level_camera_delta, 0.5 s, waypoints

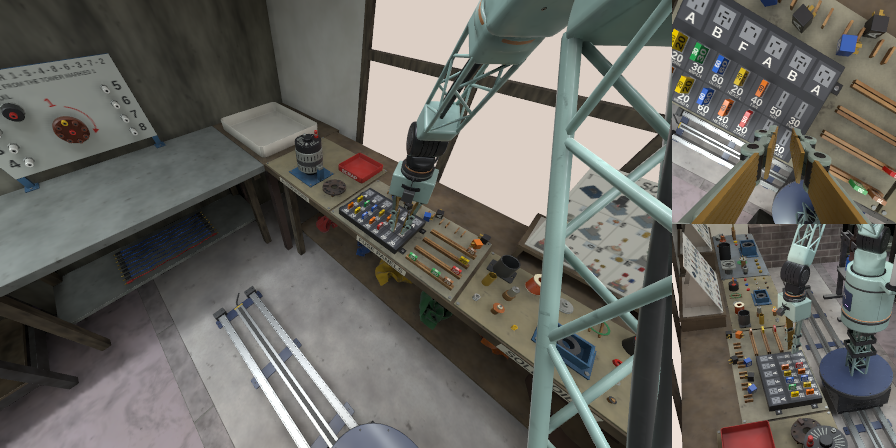R 231 635 561, 0 100 1, 91 1 -42, 22. Base. Camera 711, 0 74 67, 100 0 0

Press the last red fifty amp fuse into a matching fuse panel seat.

R601500420500425500500 B500500500
